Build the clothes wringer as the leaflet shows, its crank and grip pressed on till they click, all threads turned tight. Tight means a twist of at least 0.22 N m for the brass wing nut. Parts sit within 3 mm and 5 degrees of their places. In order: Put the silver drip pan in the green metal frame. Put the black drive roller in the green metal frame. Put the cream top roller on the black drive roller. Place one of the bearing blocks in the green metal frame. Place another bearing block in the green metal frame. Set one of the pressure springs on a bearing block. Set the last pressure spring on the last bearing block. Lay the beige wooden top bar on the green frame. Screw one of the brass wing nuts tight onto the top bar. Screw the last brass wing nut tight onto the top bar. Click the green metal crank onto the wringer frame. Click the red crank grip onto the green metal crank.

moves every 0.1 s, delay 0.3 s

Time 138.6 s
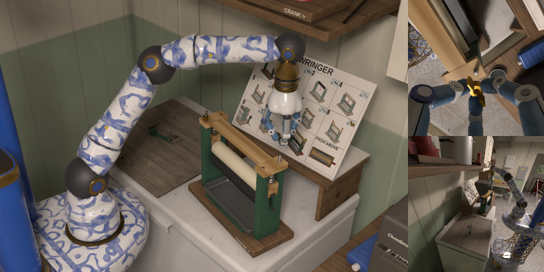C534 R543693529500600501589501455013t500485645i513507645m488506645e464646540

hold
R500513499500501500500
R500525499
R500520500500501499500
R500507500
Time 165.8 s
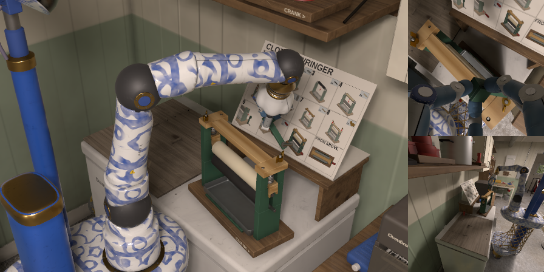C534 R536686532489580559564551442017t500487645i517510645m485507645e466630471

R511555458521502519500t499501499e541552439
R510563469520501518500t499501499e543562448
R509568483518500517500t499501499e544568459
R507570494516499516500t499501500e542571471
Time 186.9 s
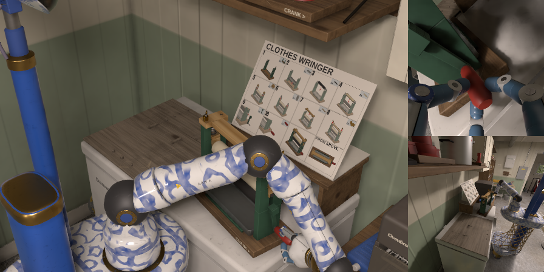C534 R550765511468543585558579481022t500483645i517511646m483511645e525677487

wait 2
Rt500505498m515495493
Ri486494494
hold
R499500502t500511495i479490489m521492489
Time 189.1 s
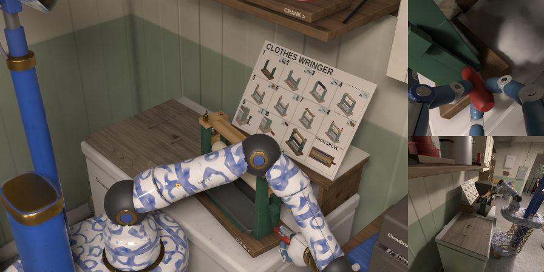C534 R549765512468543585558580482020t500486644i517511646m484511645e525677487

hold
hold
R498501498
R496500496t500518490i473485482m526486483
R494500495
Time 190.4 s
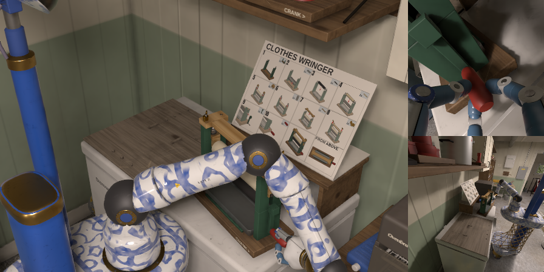C534 R546765510468543584557580482020t500485644i516513646m483508645e524676486

Rt500499500i501500500m499500500
Rt500499500i501501500m499501500
Rt500499500i501501500m498501500
Rt500498499i501501499
Rt500497499i502501499m498502500
hold
Rt500497500m499501500
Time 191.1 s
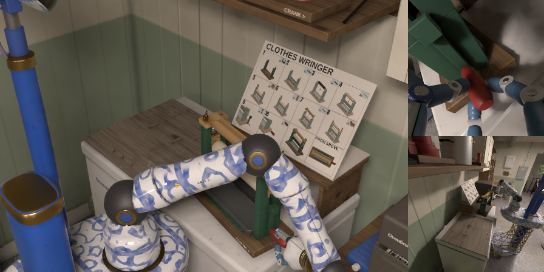C534 R546765509468543585558580481026t500482645i518515647m481509645e524676486

Rt500496501i502499500m499501500
Rt500496502i502498501m499502501
Rt500496502
Rm499502501
R500500499t500498501
Rm499501500
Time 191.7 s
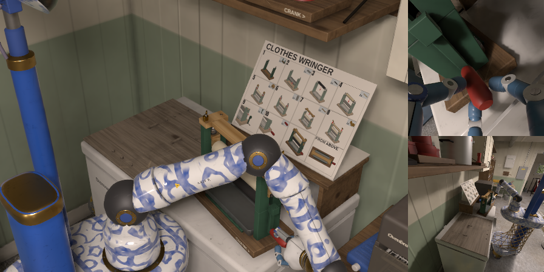C534 R546765509468543585558579481034t500476646i522514647m479512646e524676486

R502499497
R503498494i501499500
R505497490
R507496486
R509495482
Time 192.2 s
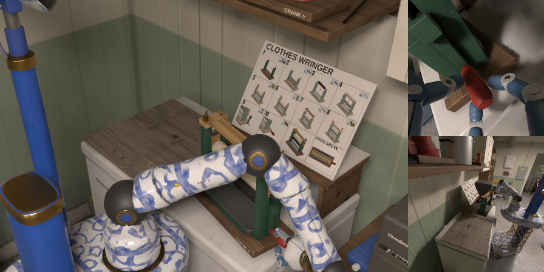C534 R547765508468543585558579481035t500474647i522514647m478513646e524676485

R510494480
R510491478
R509489476
R509487475e497500478
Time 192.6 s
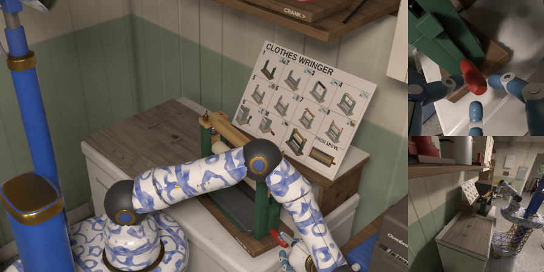C534 R550763502468543584558579481036t500474647i523513647m478513646e525678481

R508488477e496499475
R505492485e497499483
R502497495
hold
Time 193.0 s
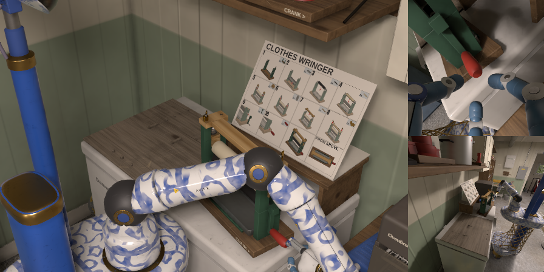C534 R554759492468543584558579481036t500474647i523513647m478513646e524678473

hold
hold
hold
hold
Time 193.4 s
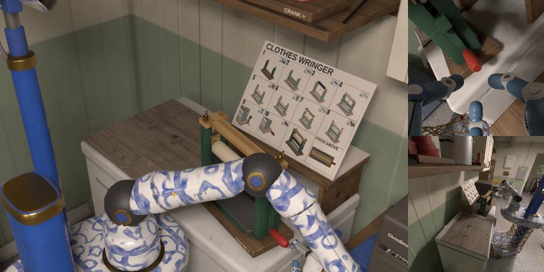C534 R555757489468543585558579481036t500474647i523513647m478513646e524678471

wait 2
R498488502
R497475504
R496463506e486471502
R496456507e481467499
R496452507
R495451507
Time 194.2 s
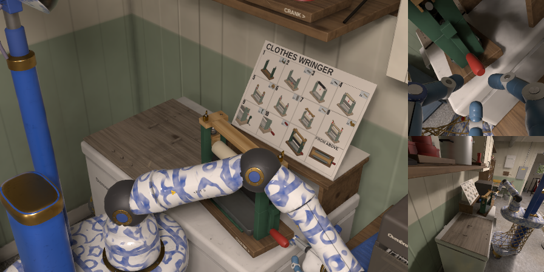C534 R554751490468543585558579481036t500474647i523513647m478513646e521671472

R496452507e478471499
R496456507e479475497
R496465505
R498476504
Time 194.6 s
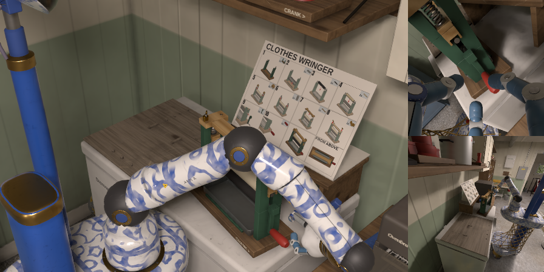C534 R552731494468544584558579481036t500474647i523513647m478513646e512657473

R499487502
hold
hold
hold
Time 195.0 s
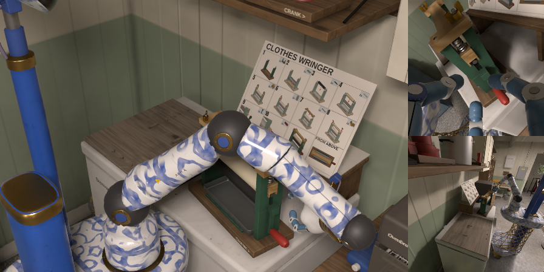C534 R551718496468544584558579481036t500474647i523513647m478513646e506651473

hold
hold
hold
hold
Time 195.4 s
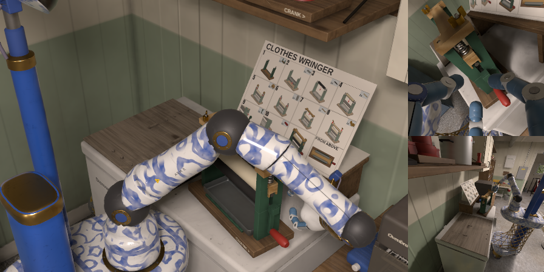C534 R551717495468543584558579482036t500474647i523513647m478513646e507651473

hold
hold
hold
hold
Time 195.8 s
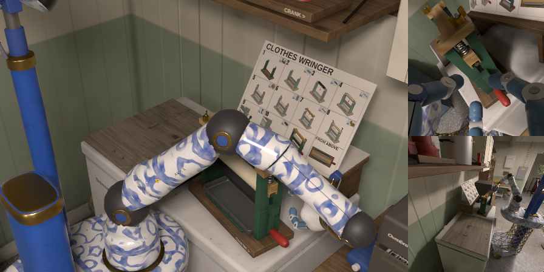C534 R551717495468543584558579482036t500474647i523513647m478513646e507652473

hold
hold
hold
hold
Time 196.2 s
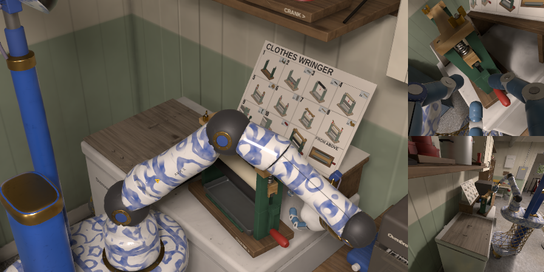C534 R551717495468543584558579482036t500474647i523513647m478513646e507652473

done
